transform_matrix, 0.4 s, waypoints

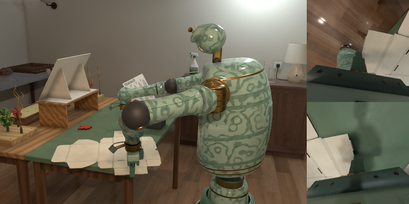R 628 -299 19, -6 10 -99, 39 -91 -12, 0. L 400 219 21, 5 -10 -99, 39 -91 11, 0. Base. Camera 2 1325 646, 26 -93 -25, -96 -27 2
right matrix: 0.919 0.391 -0.061 0.628 0.395 -0.913 0.100 -0.299 -0.016 -0.116 -0.993 0.019; gripper: 0.000
left matrix: 0.918 0.392 0.052 0.400 0.396 -0.913 -0.100 0.219 0.008 0.112 -0.994 0.021; gripper: 0.000
base: 0.000 0.000 0.000

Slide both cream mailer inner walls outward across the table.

right matrix: 0.947 0.316 -0.054 0.607 0.320 -0.941 0.109 -0.298 -0.016 -0.121 -0.993 0.019
left matrix: 0.950 0.310 0.045 0.425 0.313 -0.944 -0.105 0.235 0.010 0.114 -0.993 0.022; gripper: 0.001
